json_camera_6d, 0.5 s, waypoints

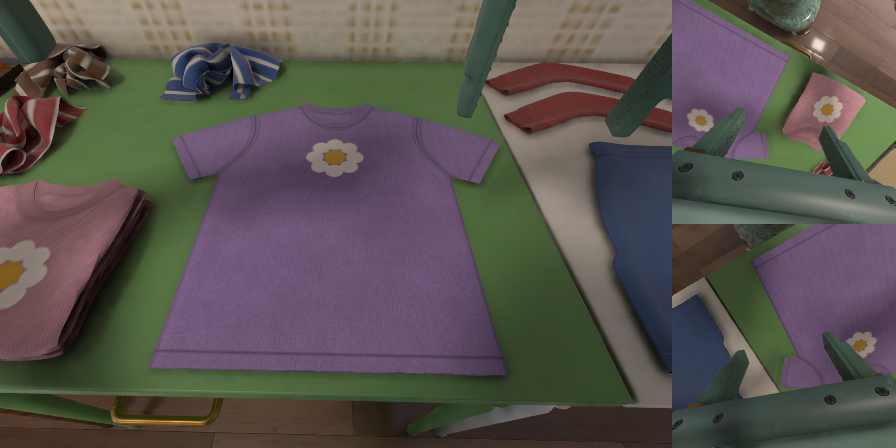R 143 -82 212, 0 62 79, -97 -18 14, 90. L -191 -80 133, 0 62 78, -97 18 -14, 90. Base. Head 0 52. Camera 1113, 0 -61 -79
{"right": {"position": [0.143, -0.082, 0.212], "rotation": [-0.229, 0.767, -0.599, -0.974, -0.179, 0.142], "gripper": 0.090}, "left": {"position": [-0.191, -0.080, 0.133], "rotation": [0.224, 0.765, -0.604, -0.975, 0.176, -0.138], "gripper": 0.090}, "base": [0.000, 0.000, 0.000], "head": [0.001, 0.909]}

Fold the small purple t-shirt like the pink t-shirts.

{"right": {"position": [0.142, -0.112, 0.261], "rotation": [-0.528, 0.670, -0.522, -0.849, -0.416, 0.325], "gripper": 0.079}, "left": {"position": [-0.170, -0.118, 0.209], "rotation": [0.520, 0.674, -0.525, -0.854, 0.410, -0.320], "gripper": 0.079}, "base": [0.000, 0.000, 0.000], "head": [0.002, 0.909]}
